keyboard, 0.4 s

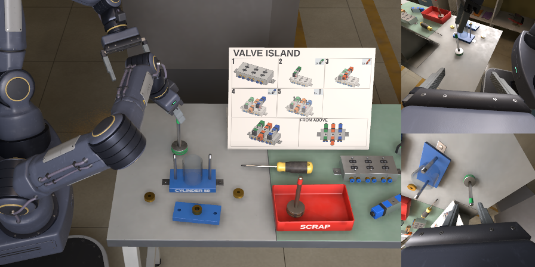R -76 1076 1244, 32 91 27, -66 1 75, 44. L -208 1058 1421, 35 65 -67, -91 6 -41, 110. Base. Camera 2037, 0 68 73, 100 0 0

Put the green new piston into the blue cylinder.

R> a5 f1 w3
